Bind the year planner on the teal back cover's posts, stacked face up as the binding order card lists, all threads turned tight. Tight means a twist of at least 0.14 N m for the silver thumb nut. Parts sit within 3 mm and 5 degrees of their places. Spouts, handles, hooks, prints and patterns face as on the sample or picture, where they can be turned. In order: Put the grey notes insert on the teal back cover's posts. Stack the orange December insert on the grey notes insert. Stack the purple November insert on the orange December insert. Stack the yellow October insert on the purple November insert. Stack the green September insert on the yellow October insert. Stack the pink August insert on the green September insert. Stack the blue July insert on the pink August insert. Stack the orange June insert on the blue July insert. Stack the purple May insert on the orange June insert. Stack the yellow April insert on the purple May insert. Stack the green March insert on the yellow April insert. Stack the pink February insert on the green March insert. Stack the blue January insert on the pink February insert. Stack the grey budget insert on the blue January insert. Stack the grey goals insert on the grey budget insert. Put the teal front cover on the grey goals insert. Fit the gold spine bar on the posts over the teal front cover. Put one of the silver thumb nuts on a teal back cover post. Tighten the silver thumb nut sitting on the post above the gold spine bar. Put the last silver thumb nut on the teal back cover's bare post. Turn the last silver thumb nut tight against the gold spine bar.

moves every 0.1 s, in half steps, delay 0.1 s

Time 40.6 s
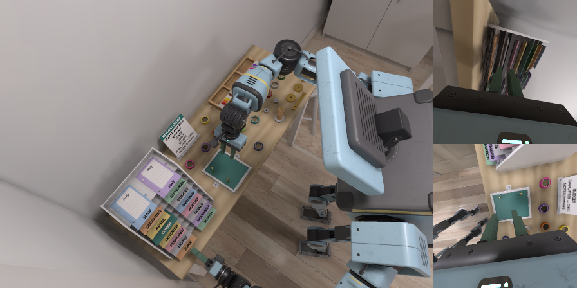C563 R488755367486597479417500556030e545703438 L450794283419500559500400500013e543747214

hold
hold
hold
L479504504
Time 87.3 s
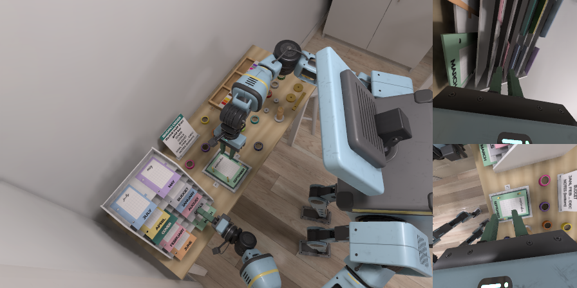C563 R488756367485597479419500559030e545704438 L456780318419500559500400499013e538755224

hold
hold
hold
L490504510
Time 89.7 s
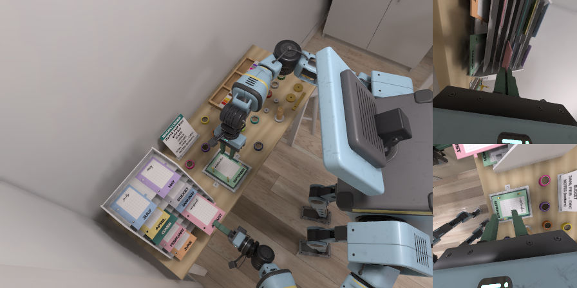C563 R488756367485597479419500559030e545704438 L474781305419500559499400500002e549750211

L571496510
L567498548e494520513
L563500575e480540535
L555502592e474558553
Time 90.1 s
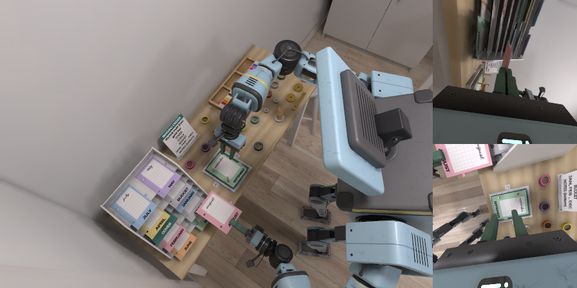C563 R488756367485597479419500559030e545704438 L490780309419500559500400500002e554750208

L546504597500500500500e471566566
L529508602e465566580
L516510606e464562591
L502514608e466556598
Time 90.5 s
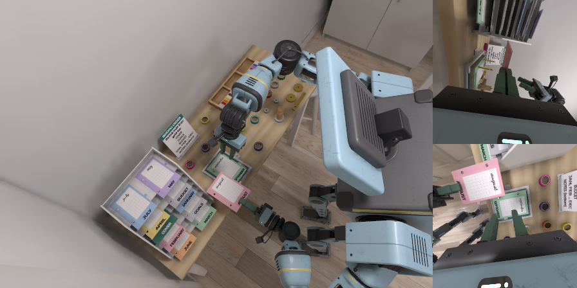C563 R488756367485597479419500559030e545704438 L498781328419500559500400499002e547763222

L493516606e471548599
L486514599e476538595
L485514587e480526586
L488510564
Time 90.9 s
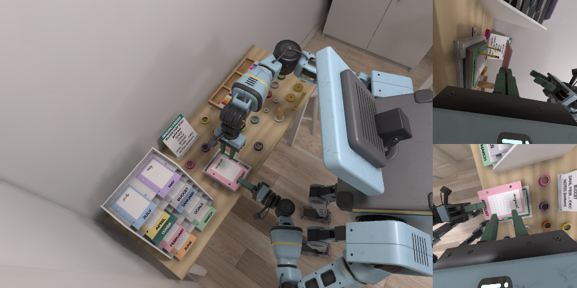C563 R488756367485597479419500559030e545704438 L496785353419499559500400499002e541774243

L492508539
L498506516
L499506504
L500506500
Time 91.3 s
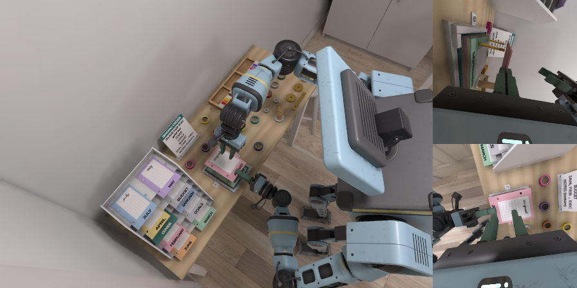C563 R488756367485597479419500559030e545704438 L495786361419499559500400500002e539776252

hold
hold
hold
L501502496500502500500
L502506494500504500500
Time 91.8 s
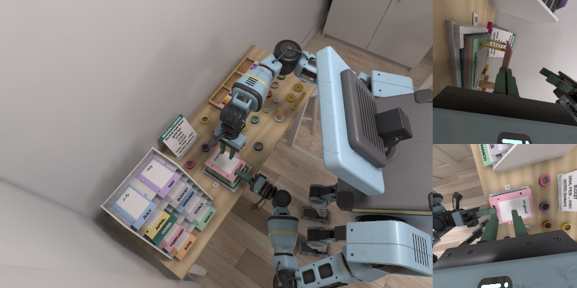C563 R488756367485597479419500559030e545704438 L495787361420500559500400500002e539776252

L502514497500504500500
L500522500
L500534500497500495500
L502542501493500489500
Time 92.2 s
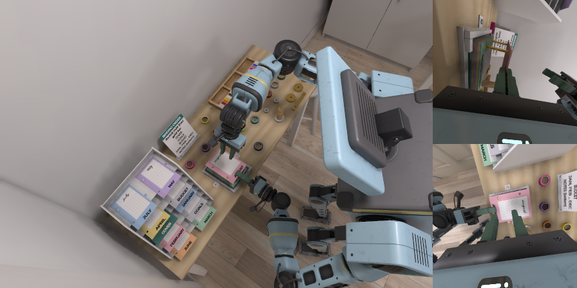C563 R488756367485597479419500559030e545704438 L495791360421500561500400500002e540777251

L502544501491500488500
L502538501493502487504e496498502
L502526501496502489504e493496499
L503518500497502490504
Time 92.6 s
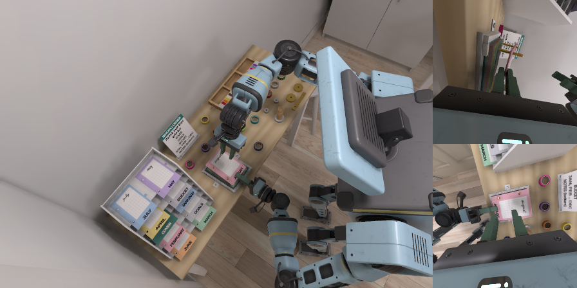C563 R488756367485597479419500559030e545704438 L495796360421505561497400503006e541778252

L503518500
L497500500500500497504
L500498500
hold
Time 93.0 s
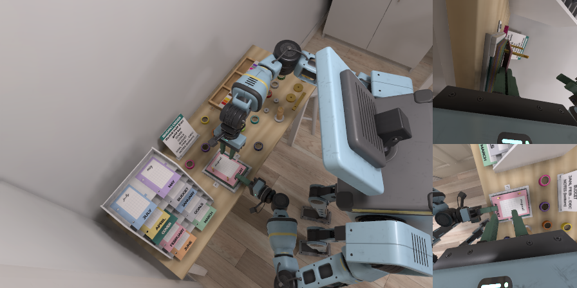C563 R488756367485597479419500559030e545704438 L495799360421509561493400504002e540777252

hold
hold
L500500500499500502510
L500500500499500502507
L500500500500500500500
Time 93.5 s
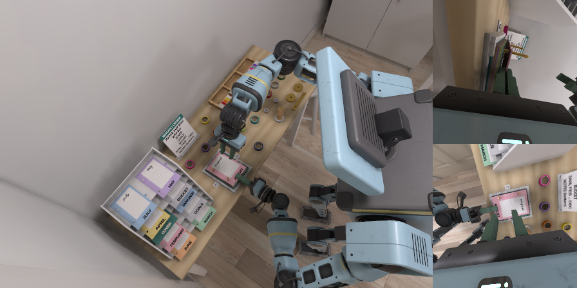C563 R488756367485597479419500559030e545704438 L495798360421508561493400505009e540777252

hold
L505502497
L514502488
L526500477
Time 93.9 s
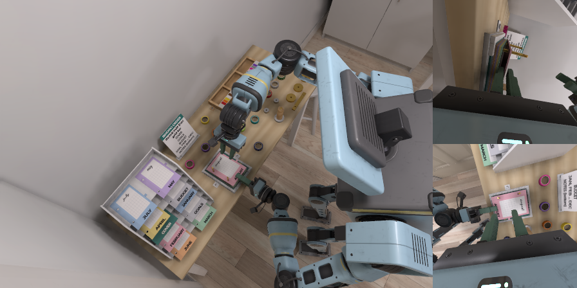C563 R488756367485597479419500559030e545704438 L496798360421508561493400505008e540777252

L538498464
L526492457
L495480458
L461470459e484464459
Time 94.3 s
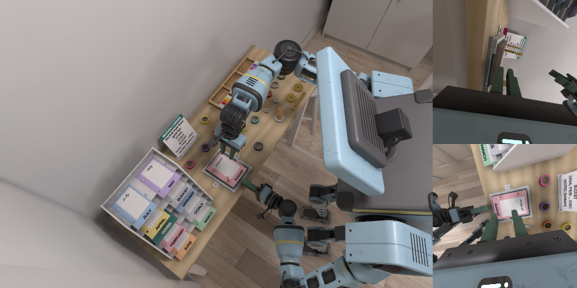C563 R488756367485597479419500559030e545704438 L501797352421509561493400505008e544777245

L438462456e477452459
L423456452502500501505e478450457
L420454450502500504500e481452460
L420454450e484452462
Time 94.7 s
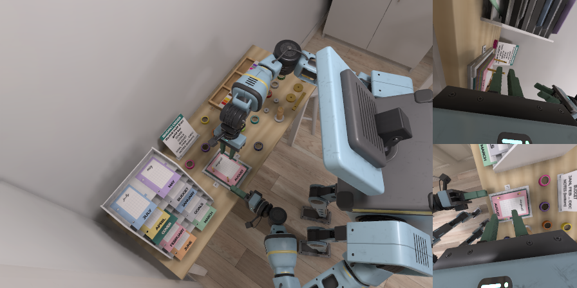C563 R488756367485597479419500559030e545704438 L487789342421508561493400504013e540768236

L420454453500498503500e488454467
L420454453503498502500e489456471
L421456451
L420456450500500503500
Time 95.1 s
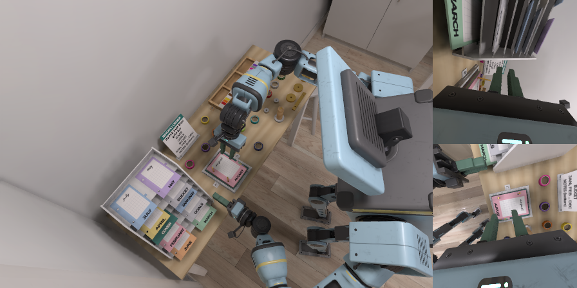C563 R488756367485597479419500559030e545704438 L470778332420505560495400503013e537758229

L421454451502500504500
L421454451
L421454451500498503500
L420454450500498503500
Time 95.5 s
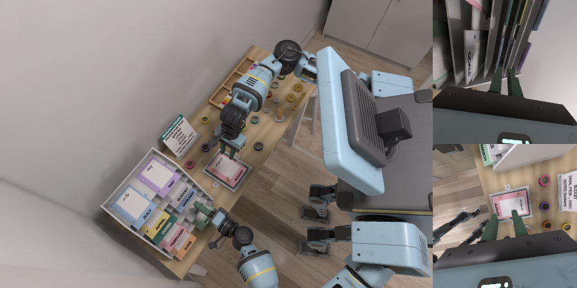C563 R488756367485597479419500559030e545704438 L453768321420503560497400502013e536751224

L421454451503498502500
L419456451503498502500
L417460453502500504500
L418464459
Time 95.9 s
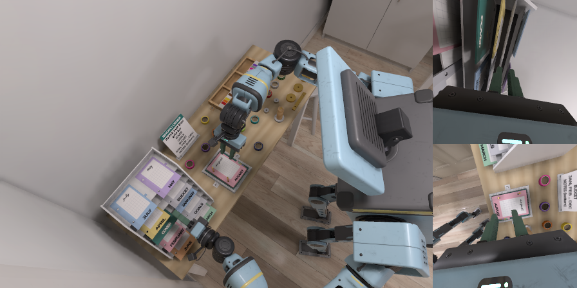C563 R488756367485597479419500559030e545704438 L436759310419500559499400500013e534747224

L420474465
L433482475500498500500
L454492484
L475498493
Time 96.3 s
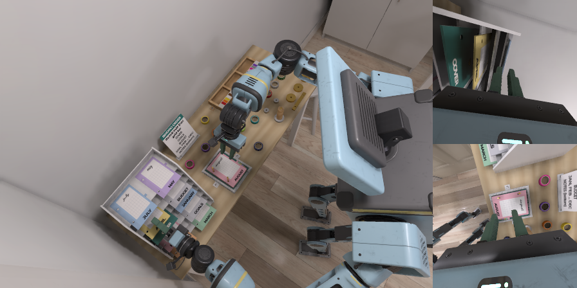C563 R488756367485597479419500559030e545704438 L420753303419500559500400500013e530750230

hold
hold
hold
L485504509
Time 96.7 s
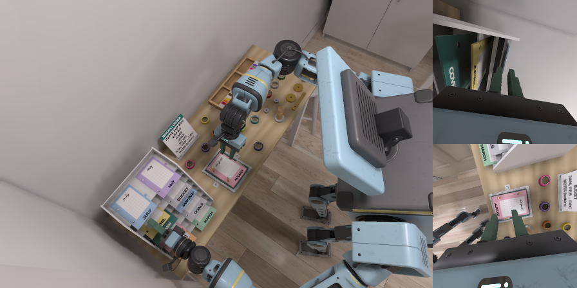C563 R488756367485597479419500559030e545704438 L418753303419500559500400500013e530752233

L472508516
L469508524
L471502521
L483500512
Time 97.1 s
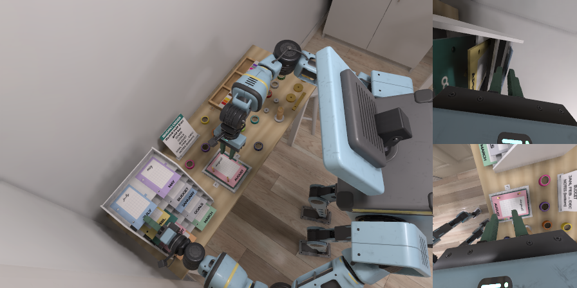C563 R488756367485597479419500559030e545704438 L414755306419500559500400500013e527755240

L495500503
hold
L500500500500500500496
L500500500
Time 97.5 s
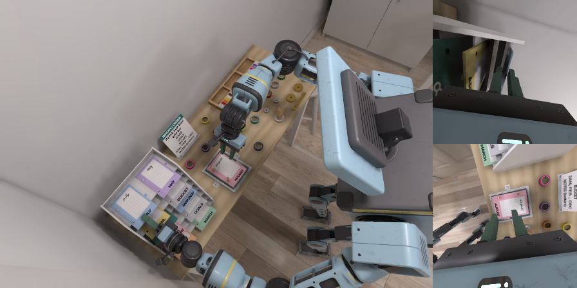C563 R488756367485597479419500559030e545704438 L411755307419500559500400500013e526755243

L500500500500500500497
hold
L501502498500500500497
L512502491
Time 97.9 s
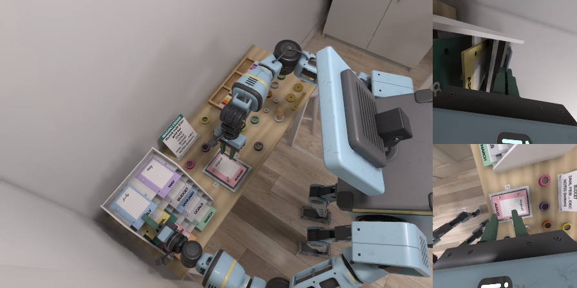C563 R488756367485597479419500559030e545704438 L411754307419500559500400500002e526755243

L525500481
L546498465501500498504
L567498451
L581496442
